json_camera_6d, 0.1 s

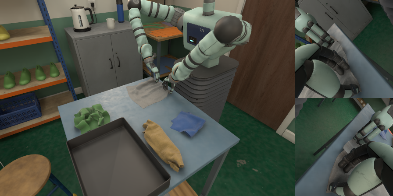R 49 -124 1097, 1 80 60, 53 51 -68, 30, tips 12 20 104, 18 62 105, 4 62 105. L 129 -47 995, 1 79 61, 53 52 -68, 30, tips 13 -19 104, 18 -62 105, 3 -61 104. Base. Camera 576, -1 -80 -60
{"right": {"position": [0.049, -0.124, 1.097], "rotation": [0.850, -0.319, 0.419, 0.527, 0.507, -0.683], "gripper": 0.030, "thumb": [0.012, 0.020, 0.104], "index": [0.018, 0.062, 0.105], "middle": [0.004, 0.062, 0.105]}, "left": {"position": [0.129, -0.047, 0.995], "rotation": [0.850, -0.327, 0.413, 0.527, 0.515, -0.676], "gripper": 0.030, "thumb": [0.013, -0.019, 0.104], "index": [0.018, -0.062, 0.105], "middle": [0.003, -0.061, 0.104]}, "base": [0.000, 0.000, 0.000]}

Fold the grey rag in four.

{"right": {"position": [0.046, -0.125, 1.101], "rotation": [0.850, -0.320, 0.418, 0.527, 0.507, -0.683], "gripper": 0.039, "thumb": [0.013, 0.013, 0.104], "index": [0.019, 0.067, 0.105], "middle": [0.003, 0.062, 0.105]}, "left": {"position": [0.132, -0.045, 0.993], "rotation": [0.850, -0.327, 0.413, 0.527, 0.514, -0.677], "gripper": 0.040, "thumb": [0.013, -0.014, 0.105], "index": [0.018, -0.066, 0.104], "middle": [0.003, -0.068, 0.105]}, "base": [0.000, 0.000, 0.000]}
